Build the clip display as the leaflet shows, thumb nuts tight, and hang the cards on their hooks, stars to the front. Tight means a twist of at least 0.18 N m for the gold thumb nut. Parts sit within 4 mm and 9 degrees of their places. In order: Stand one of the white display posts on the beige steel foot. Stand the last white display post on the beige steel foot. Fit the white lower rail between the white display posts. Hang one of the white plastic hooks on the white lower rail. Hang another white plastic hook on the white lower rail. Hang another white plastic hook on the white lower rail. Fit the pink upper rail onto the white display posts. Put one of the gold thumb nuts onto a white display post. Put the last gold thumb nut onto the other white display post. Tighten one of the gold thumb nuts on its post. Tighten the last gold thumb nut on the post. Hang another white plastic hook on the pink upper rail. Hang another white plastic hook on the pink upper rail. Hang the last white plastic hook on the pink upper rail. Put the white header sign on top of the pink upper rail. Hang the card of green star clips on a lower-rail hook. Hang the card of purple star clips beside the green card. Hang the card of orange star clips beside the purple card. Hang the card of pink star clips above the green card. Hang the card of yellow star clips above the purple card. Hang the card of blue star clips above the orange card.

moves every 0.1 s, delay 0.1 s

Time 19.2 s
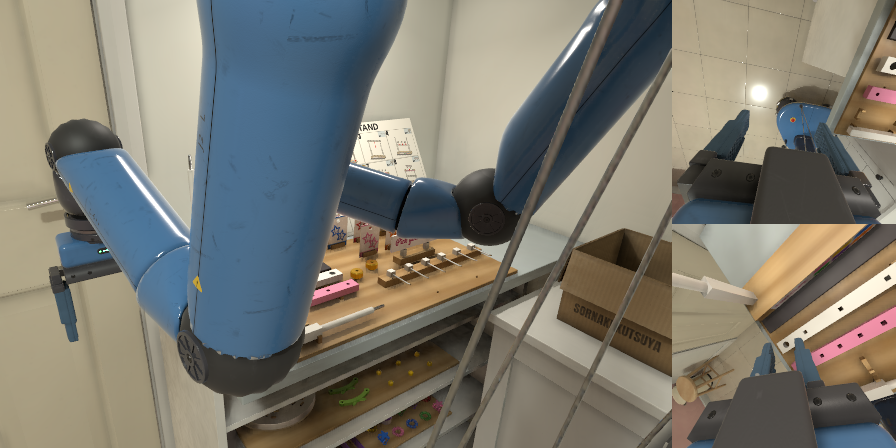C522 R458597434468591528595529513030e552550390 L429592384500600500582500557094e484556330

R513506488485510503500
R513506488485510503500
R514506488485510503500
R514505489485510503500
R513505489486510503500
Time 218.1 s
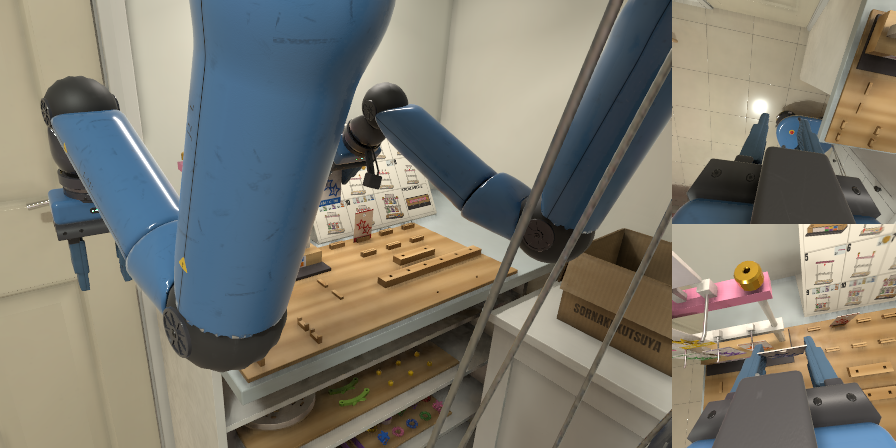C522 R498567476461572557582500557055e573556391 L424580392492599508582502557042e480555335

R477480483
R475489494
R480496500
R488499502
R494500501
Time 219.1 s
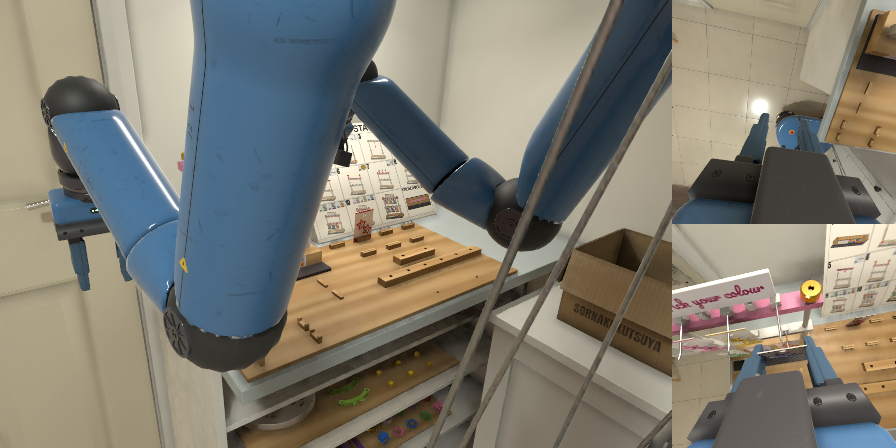C522 R485557469461573556582501557055e564554394 L424580391492599508582502557042e480555335

R494501510
R492501511
R491501513
R492500513
R495502508
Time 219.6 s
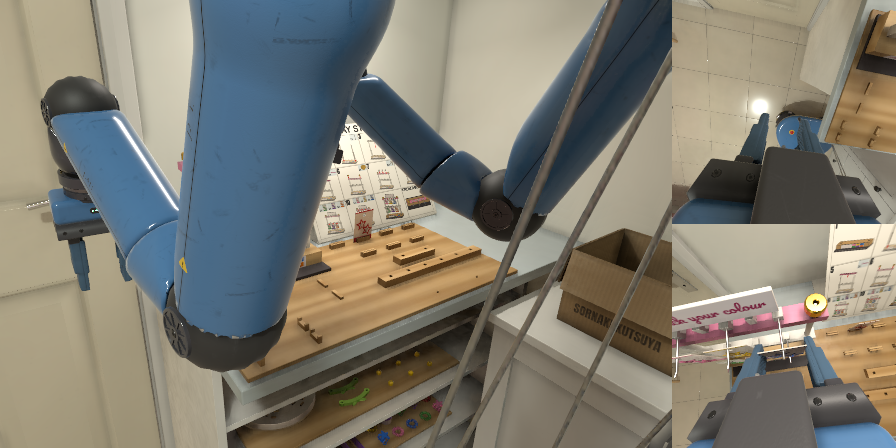C522 R481558474462574555582500557055e560551398 L424580392492599508582502557042e480555335

R498504502
R500503500
hold
hold
R501500500500500500510
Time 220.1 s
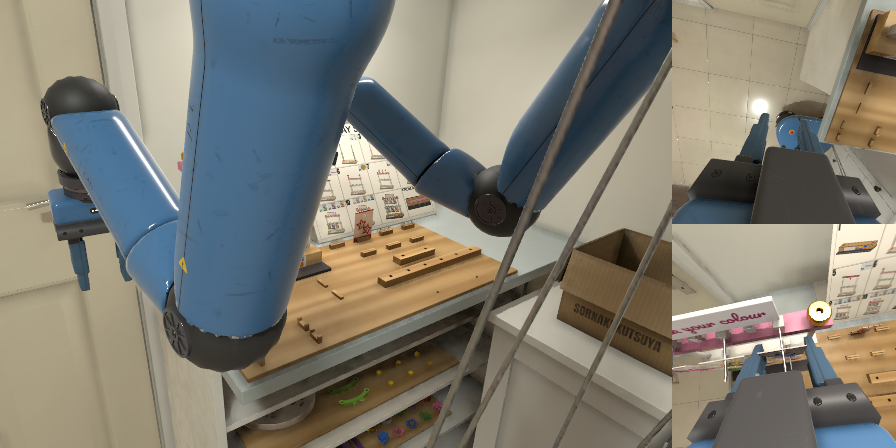C522 R480559476462574555582500557055e559551399 L424580392492599508582502557042e480555335

R501500500500500500509
hold
hold
hold
R502499496
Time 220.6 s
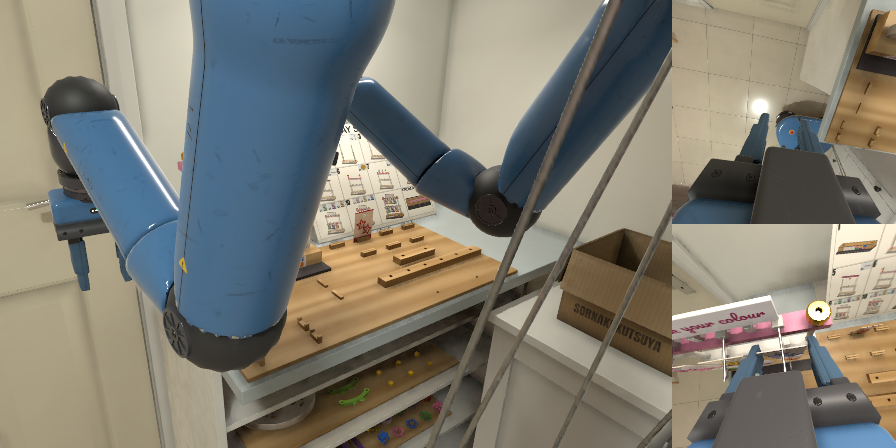C522 R480560476462574555582500557064e559551399 L424580392492599508582502557042e480555335

R506498490
R512497483
R519497475
R527497470
R534497468500500500516
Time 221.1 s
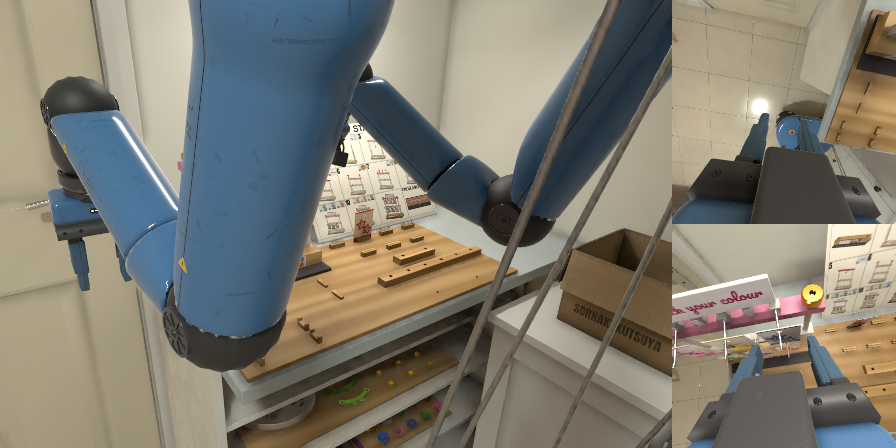C522 R485559469462574555582500557064e564554394 L424580392492599508582502557042e480555335

R534498471
R530500476
R522501483
R513500490
R506500495
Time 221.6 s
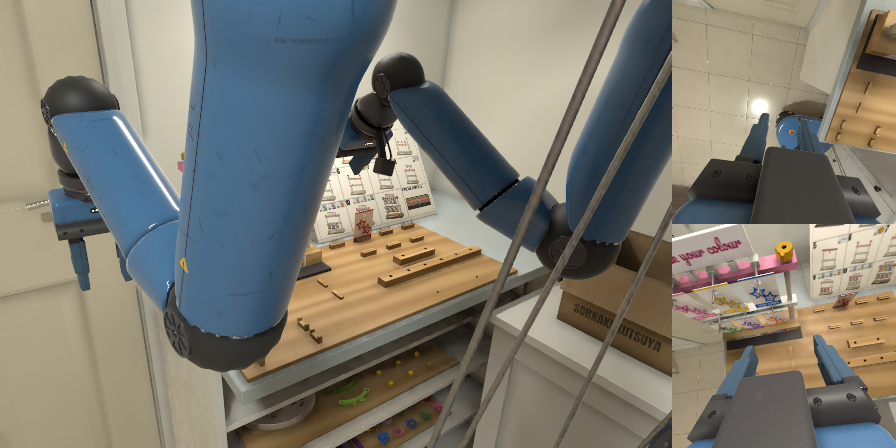C522 R502558456462574555582500557080e578558383 L424580391492599508582502557042e480555335

hold
hold
hold
R501500500
hold
hold
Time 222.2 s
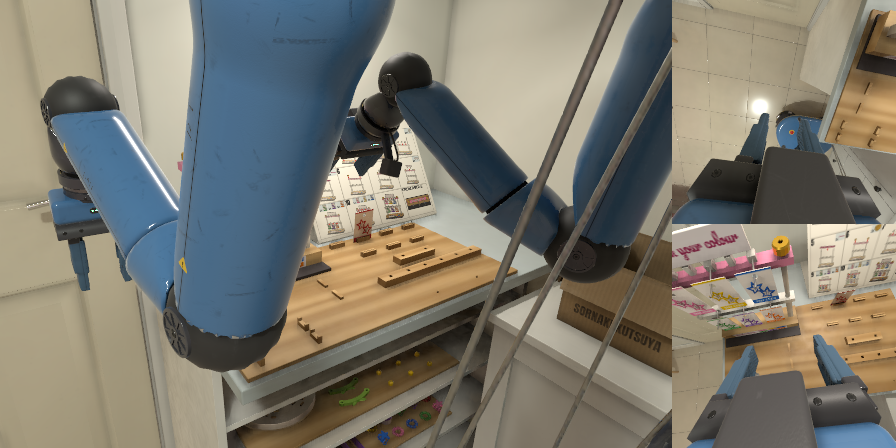C522 R503558454462574555582500557080e580558382 L424580392492599508582502557042e480555335

hold
hold
hold
hold
hold
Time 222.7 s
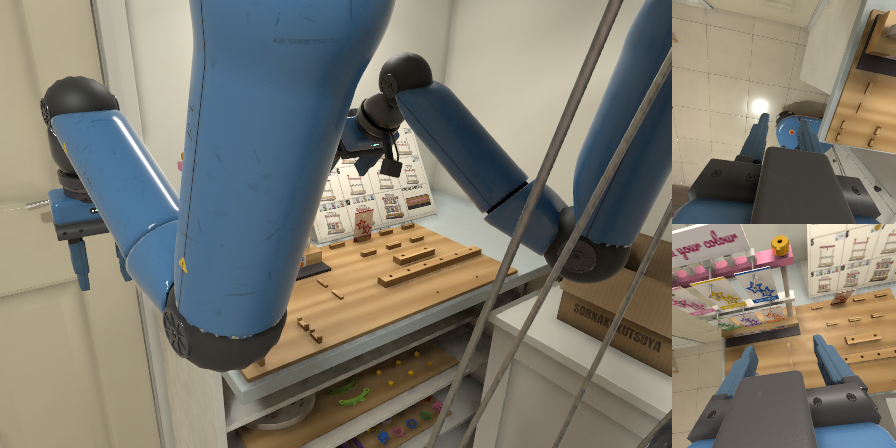C522 R504558454462574555582500557080e580558382 L424580392492599508582502557042e480555335

hold
hold
hold
hold
hold
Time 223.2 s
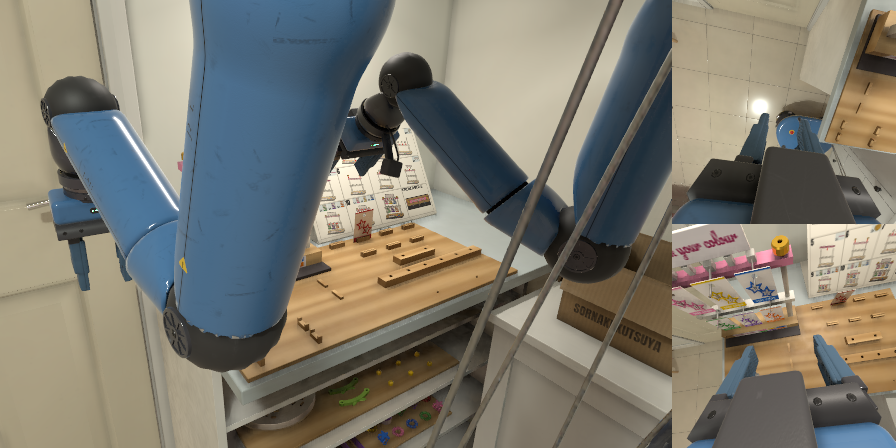C522 R504558454462574555582500557080e580558382 L424580392492599508582502557042e480555335

done
